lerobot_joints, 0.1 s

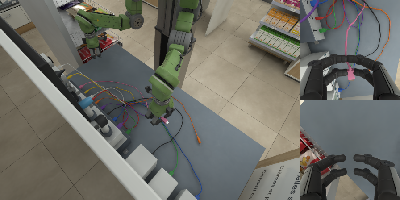R joints 9 -10 0 125 114 155 45, 350 -241 72, 0 0 -100, 50 86 0, 15, tips 19 -16 130, 18 16 130, -18 16 131, -18 -16 131. L joints 31 -30 84 59 118 149 83, 397 388 183, 0 0 -100, -100 8 0, 0, tips 19 -2 128, 18 -12 128, -18 -11 129, -18 15 130. Torso joints 836. Base. Camera 633 580 821, -35 -38 -85, -74 67 1
{"right_j1.pos": 9.2, "right_j2.pos": -9.5, "right_j3.pos": 0.4, "right_j4.pos": 124.6, "right_j5.pos": 113.9, "right_j6.pos": 154.8, "right_j7.pos": 45.1, "right_grip.pos": 12, "right_thumb_x.pos": 18.6, "right_thumb_y.pos": -15.9, "right_thumb_z.pos": 130.4, "right_index_x.pos": 18.4, "right_index_y.pos": 15.5, "right_index_z.pos": 130.3, "right_middle_x.pos": -18.4, "right_middle_y.pos": 15.8, "right_middle_z.pos": 130.8, "right_ring_x.pos": -18.4, "right_ring_y.pos": -15.5, "right_ring_z.pos": 130.8, "left_j1.pos": 30.8, "left_j2.pos": -29.9, "left_j3.pos": 84.1, "left_j4.pos": 59.1, "left_j5.pos": 118.4, "left_j6.pos": 149.4, "left_j7.pos": 83.3, "left_grip.pos": 0, "left_thumb_x.pos": 18.5, "left_thumb_y.pos": -2.0, "left_thumb_z.pos": 127.8, "left_index_x.pos": 18.4, "left_index_y.pos": -11.7, "left_index_z.pos": 127.6, "left_middle_x.pos": -18.4, "left_middle_y.pos": -11.3, "left_middle_z.pos": 128.7, "left_ring_x.pos": -18.4, "left_ring_y.pos": 15.3, "left_ring_z.pos": 130.3, "t1.pos": 835.9, "forward.pos": 0.0, "left.pos": 0.0, "turn_left.pos": 0.0}

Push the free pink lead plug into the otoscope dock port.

{"right_j1.pos": 9.3, "right_j2.pos": -9.6, "right_j3.pos": 0.4, "right_j4.pos": 124.7, "right_j5.pos": 113.9, "right_j6.pos": 154.8, "right_j7.pos": 45.0, "right_grip.pos": 12, "right_thumb_x.pos": 18.6, "right_thumb_y.pos": -15.8, "right_thumb_z.pos": 130.4, "right_index_x.pos": 18.4, "right_index_y.pos": 15.4, "right_index_z.pos": 130.4, "right_middle_x.pos": -18.4, "right_middle_y.pos": 16.0, "right_middle_z.pos": 131.0, "right_ring_x.pos": -18.4, "right_ring_y.pos": -16.1, "right_ring_z.pos": 130.7, "left_j1.pos": 23.3, "left_j2.pos": -28.5, "left_j3.pos": 85.2, "left_j4.pos": 57.4, "left_j5.pos": 118.1, "left_j6.pos": 150.6, "left_j7.pos": 80.5, "left_grip.pos": 0, "left_thumb_x.pos": 18.5, "left_thumb_y.pos": -17.0, "left_thumb_z.pos": 115.7, "left_index_x.pos": 18.4, "left_index_y.pos": 10.6, "left_index_z.pos": 110.6, "left_middle_x.pos": -18.4, "left_middle_y.pos": 16.5, "left_middle_z.pos": 109.4, "left_ring_x.pos": -18.4, "left_ring_y.pos": -14.2, "left_ring_z.pos": 108.9, "t1.pos": 835.9, "forward.pos": 0.1, "left.pos": 0.0, "turn_left.pos": 0.0}
